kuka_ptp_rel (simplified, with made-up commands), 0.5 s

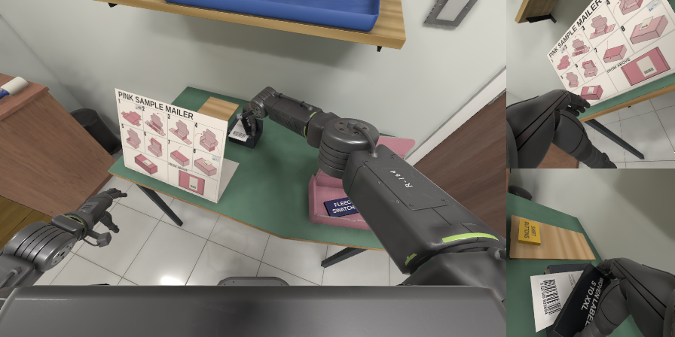R joints 73 -1 -93 34 67 -36 30, 700 18 896, 3 8 -100, 96 29 5, 81, tips 13 -22 97, 17 101 97, 4 100 99, -11 100 96, -23 91 84. L joints -57 48 30 136 26 -42 35, 328 382 906, 17 2 -99, -98 -8 -17, 81, tips 13 11 103, 18 -89 104, 3 -90 105, -10 -90 102, -23 -86 87. Torso joints 779. Base. Head 0 56. Camera 121 1 1437, 56 0 -83, 0 -100 0

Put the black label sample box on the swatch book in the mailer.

R: PTP_REL {A1 -0.12, A2 -0.59, A3 0.24, A4 -1.17, A5 0.52, A6 0.10, A7 -0.96}
L: PTP_REL {A1 0.18, A2 0.20, A3 -0.12, A4 -0.26, A5 0.13, A6 0.05, A7 0.03}
SET_base({forward -68.0, left -29.8, turn_left -2.43})
